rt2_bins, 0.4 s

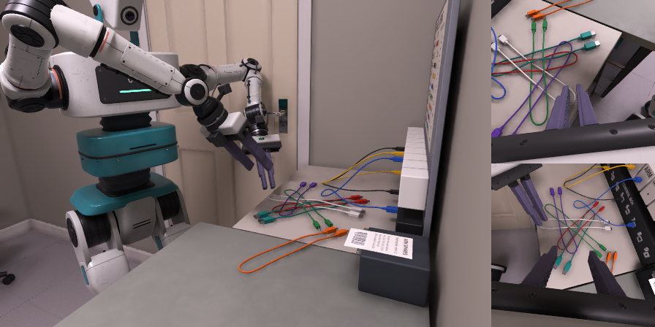R 440 171 961, 14 63 -76, 98 0 18, 61. L 350 303 847, 51 -29 -81, -50 -87 0, 14. Base. Camera 1013 -391 1193, -71 64 -27, 68 73 -4

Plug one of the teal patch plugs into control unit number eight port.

0 138 157 111 144 140 91 143 128 128 128 128 128 128 227 128 128 128
